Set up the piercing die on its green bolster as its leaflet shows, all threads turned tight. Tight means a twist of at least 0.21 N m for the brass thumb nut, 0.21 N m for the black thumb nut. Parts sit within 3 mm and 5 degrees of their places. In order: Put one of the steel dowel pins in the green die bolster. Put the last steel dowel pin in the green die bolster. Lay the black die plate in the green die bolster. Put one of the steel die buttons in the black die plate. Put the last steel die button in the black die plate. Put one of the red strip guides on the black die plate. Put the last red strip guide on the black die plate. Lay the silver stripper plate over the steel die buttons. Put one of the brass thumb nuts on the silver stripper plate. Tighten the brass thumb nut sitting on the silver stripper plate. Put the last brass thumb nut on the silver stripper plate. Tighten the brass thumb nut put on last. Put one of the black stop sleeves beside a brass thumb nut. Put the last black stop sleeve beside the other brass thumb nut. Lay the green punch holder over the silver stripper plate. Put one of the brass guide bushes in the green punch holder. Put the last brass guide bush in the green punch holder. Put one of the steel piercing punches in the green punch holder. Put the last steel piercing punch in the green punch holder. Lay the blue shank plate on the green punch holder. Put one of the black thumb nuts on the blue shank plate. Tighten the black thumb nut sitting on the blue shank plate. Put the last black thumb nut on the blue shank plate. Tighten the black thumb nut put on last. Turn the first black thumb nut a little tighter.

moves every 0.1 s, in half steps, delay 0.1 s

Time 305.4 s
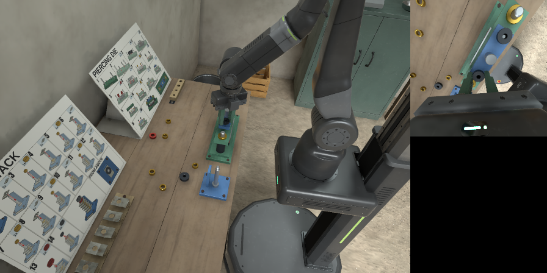C544 R526665437500600500592500539026e571530412

R500498500498616501500
R500500500500616500500
R500500500500614500500
R500500500500614500500
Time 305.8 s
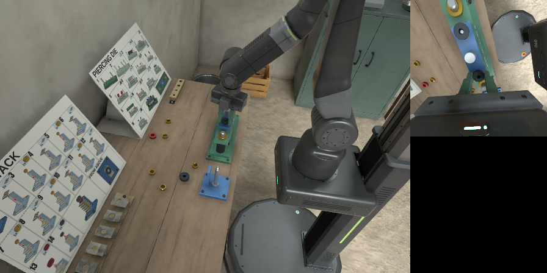C544 R526665437500600500585500447027e571530412

R502500499500616500500
R502500499500616500500
R502500499500616500500
R502500499500614500500
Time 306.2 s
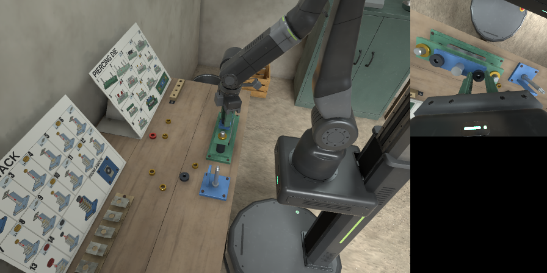C544 R526665438500600500515500401026e571530412

R502500499500614500500
R502500499500616500500
R502498499500616500500
R502498499500616500500
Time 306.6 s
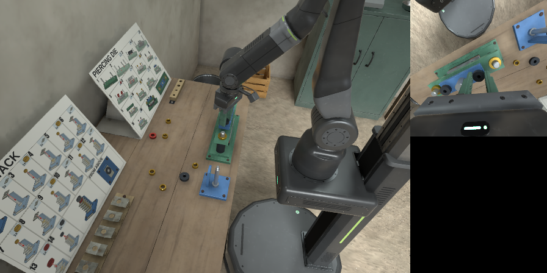C544 R526665438500600500435500424026e571530412

R502498499498614501500
R502500499498614501500
R502500499500616500500
R502500499500616500500
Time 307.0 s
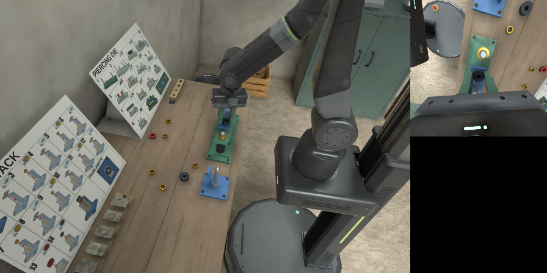C544 R526665438500600500400500500026e571530412

R502500499500616500500
R502500499500616500500
R500500500500612500500
R500498500500598500500
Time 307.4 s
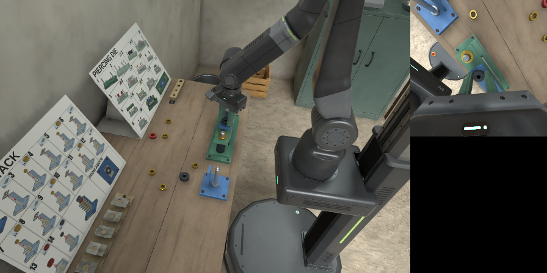C544 R526665438500600500435500576026e571530412

R500498500500580500510
R500498500500554500508
R500498500501528502500
R500498500501486502500
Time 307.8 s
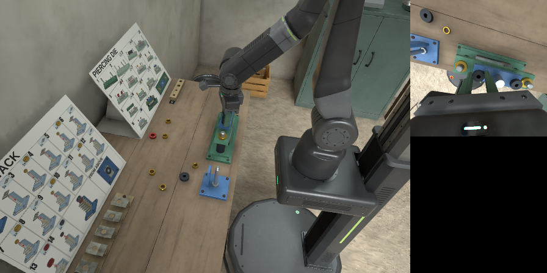C544 R526665438500600500489500599026e571530412

R502500499500446500500
R502500499499414498500
R502500499500394500500
R500500500500386500500
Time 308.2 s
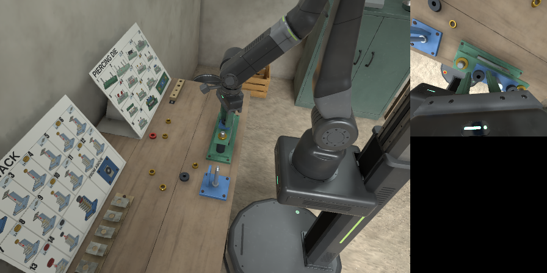C544 R526665438500600500457500590034e571530412

R502500499500386500500
R500500500500386500500
R500498500500384500500
R502498499500384500500
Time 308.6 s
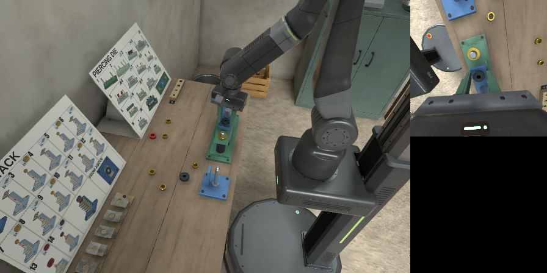C544 R526665438500600500407500538034e571530412

R502500499500386500500
R502500499500386500500
R500500500500384500500
R500498500500384500500
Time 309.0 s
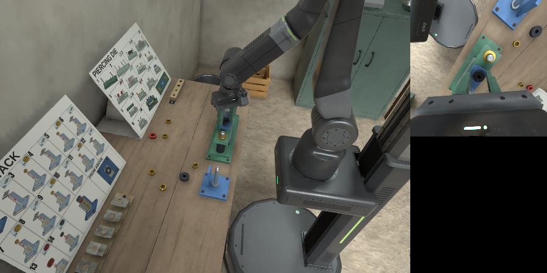C544 R526665438500600500411500455034e571530412

R500500500500384500500
R502500499501384502500
R502500499501386502500
R502498499502386499500
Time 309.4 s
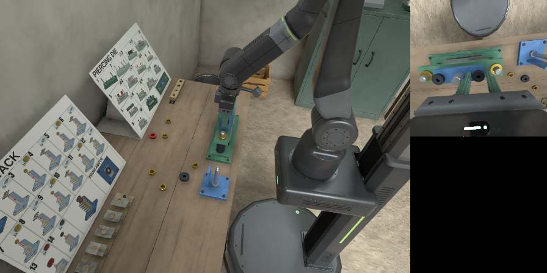C544 R526665438500600500477499403034e571530412

R500498500502384499500
R500500500500384500500
R500500500500386500500
R502500499500386500500
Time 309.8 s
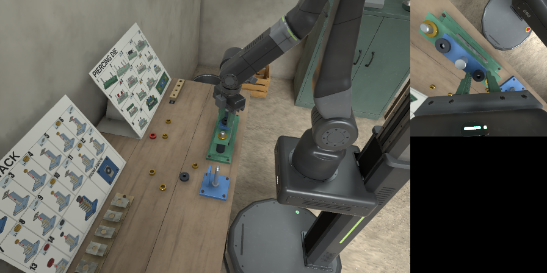C544 R526665437500600500567500426034e571530412

R502498499500384500500
R501498502500384500500
R500500500501384502500
R502500499501386502500
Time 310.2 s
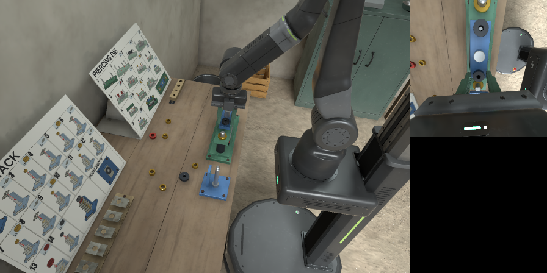C544 R526665438500600500600500503034e571530412

R502498499500388500500
R500498500500402500500
R500500500500420500483
R502500499500444500500
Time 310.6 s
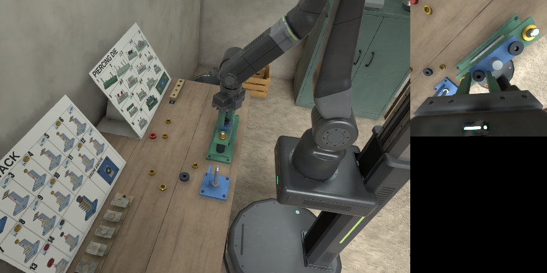C544 R526665438500600500567500574034e571530412

R502500499500468500500
R500500500500486500500
hold
hold
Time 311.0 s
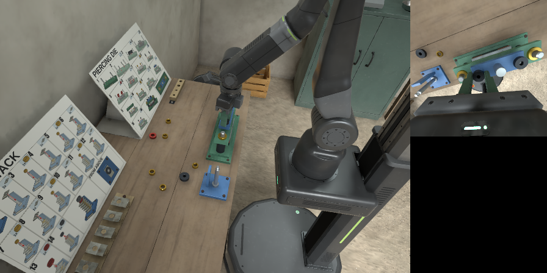C544 R526665438500600500544500590027e571530412

hold
hold
R500500500500528500500
R500500500500560500500
R500500500500588500500
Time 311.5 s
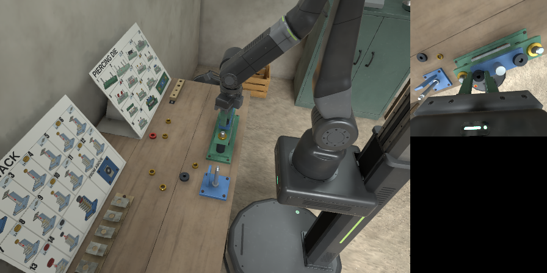C544 R526665437500600500556500583026e571530412

R500500500500606500500
R500500500500614500500
R500500500500616500500
R500500500500616500500
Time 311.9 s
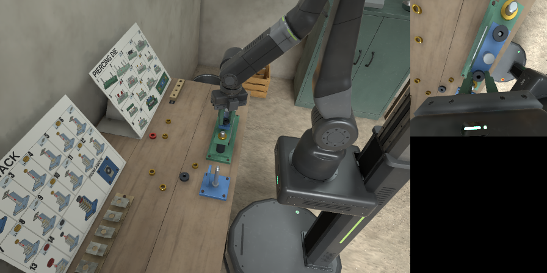C544 R526665437500600500595500530026e571530412

R500500500500614500500
R500500500500614500500
R500500500500616500500
R502500499500616500500
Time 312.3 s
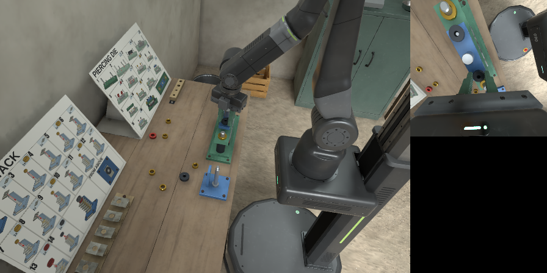C544 R526665437500600500579500439026e571530412

R502500499500616500500
R502500499498616501500
R502500499498616501500
R502500499500616500500
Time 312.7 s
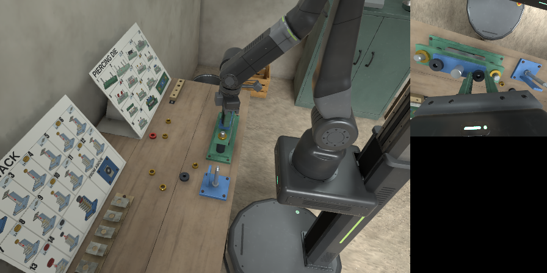C544 R526665438499600500504500400026e571530412

R502500499500616500500
R502500499498614501500
R502500499498614501500
R502500499500616500500
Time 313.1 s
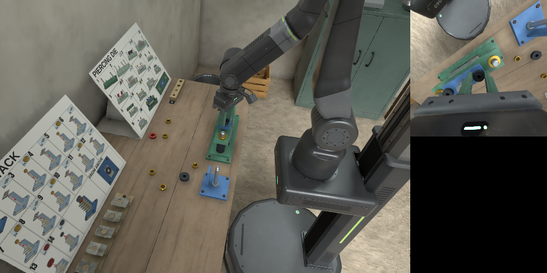C544 R526665438500600500427500431026e571530412

R502500499498616501500
R502500499498616501500
R502500499500616500500
R502500499500616500500
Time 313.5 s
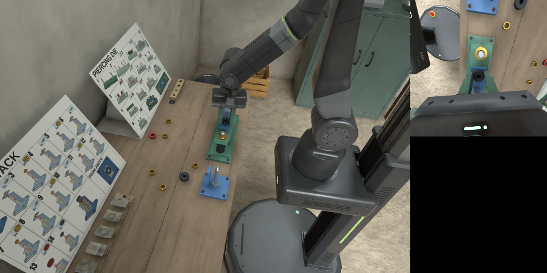C544 R526665438500600500401500511026e571530412

R502500499500616500500
R500500500500616500500
R500500500500612500500
R500500500500598500500
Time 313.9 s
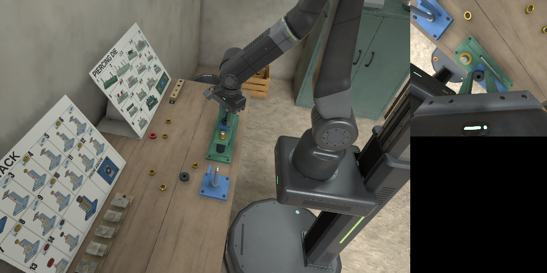C544 R526665438500600500444500583026e571530412

R500500500500580500510
R500500500500556500508
R500500500500528500500
R500500500500486500500
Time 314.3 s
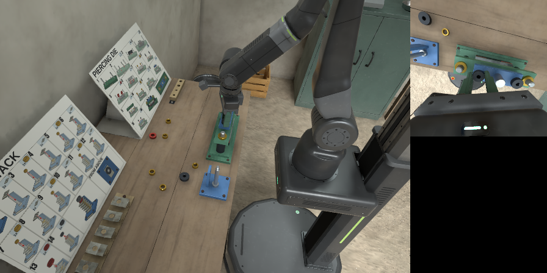C544 R526666438500600500492500600026e571530412

R500500500500446500500
R502500499500414500500
R502498499500394500500
R502498499500386500500
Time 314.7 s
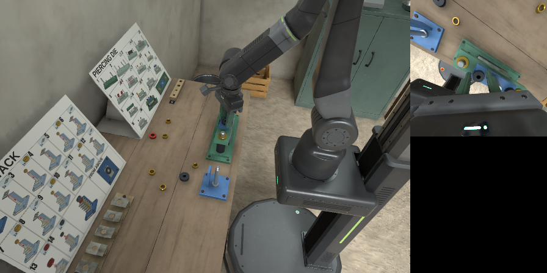C544 R526666438500600500449500586034e570530412

R500500500500386500500
R500500500500386500500
R500500500500384500500
R502498499500384500500
